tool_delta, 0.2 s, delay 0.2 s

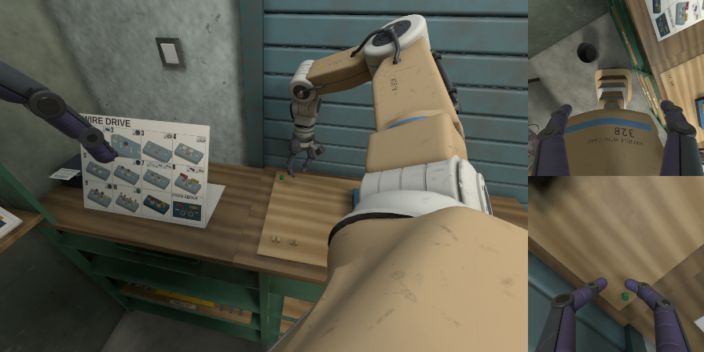R 118 466 572, 1 100 -1, -85 0 -52, 25, tips 0 -21 146, 0 20 147. L -188 105 101, 0 100 0, 58 0 81, 126, tips 0 75 146, 0 -74 147. Base. Head -54 40. Camera 543, 0 65 76, 100 0 0

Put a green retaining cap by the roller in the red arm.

R443521510500498500501t500501500i500500500 L501500500500500500500 B500500500 E500500
